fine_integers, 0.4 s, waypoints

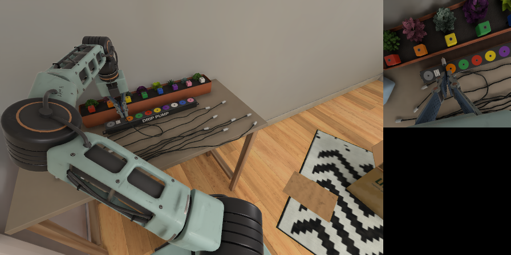R 626 120 869, 11 0 -99, -4 -100 0, 3. Base. Camera -7 100 1348, 63 -30 -71, -43 -90 0
62615,12025,86857,-31353,630,-1790,345,0,0,0

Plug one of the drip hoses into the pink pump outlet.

58746,12241,87867,-30539,-6282,-1634,37,-25,20,0
